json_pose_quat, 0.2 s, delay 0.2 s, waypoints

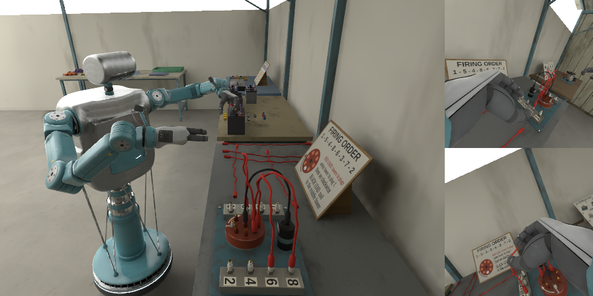R 664 -87 396, 6 95 -32, 99 0 16, 29, tips 15 25 124, 21 69 126, 4 69 125. L 507 302 346, 20 -81 -55, -98 -18 -8, 32, tips 15 -23 125, 21 -71 126, 4 -70 125. Base. Camera 1180 -680 699, -53 74 -41, 82 57 -2
{"right": {"position": [0.664, -0.087, 0.396], "rotation": [0.361, -0.541, -0.606, -0.457], "gripper": 0.029, "thumb": [0.015, 0.025, 0.124], "index": [0.021, 0.069, 0.126], "middle": [0.004, 0.069, 0.125]}, "left": {"position": [0.507, 0.302, 0.346], "rotation": [0.275, 0.664, -0.577, 0.388], "gripper": 0.032, "thumb": [0.015, -0.023, 0.125], "index": [0.021, -0.071, 0.126], "middle": [0.004, -0.070, 0.125]}, "base": [0.000, 0.000, 0.000]}

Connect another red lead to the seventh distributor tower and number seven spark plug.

{"right": {"position": [0.665, -0.087, 0.396], "thumb": [0.015, 0.024, 0.124]}, "left": {"position": [0.481, 0.350, 0.312], "rotation": [0.270, 0.617, -0.683, 0.282], "thumb": [0.015, -0.024, 0.125], "middle": [0.005, -0.070, 0.125]}}
